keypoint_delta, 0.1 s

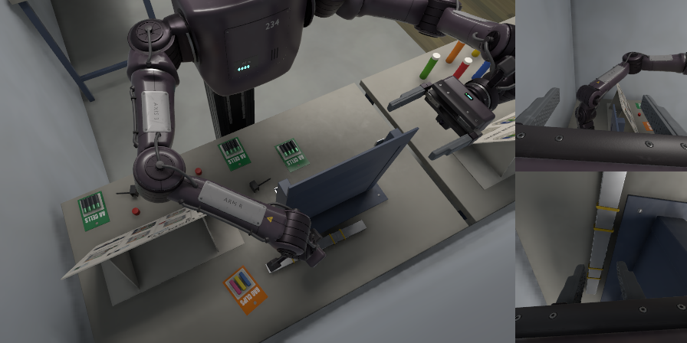R 146 927 222, 30 93 21, -62 2 79, 42. L 285 508 336, -90 7 -44, -44 4 90, 110. Base. Camera 1828, 0 90 44, 100 0 0

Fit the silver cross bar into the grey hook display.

R498523504504497490519497500 L500500500 B500500500
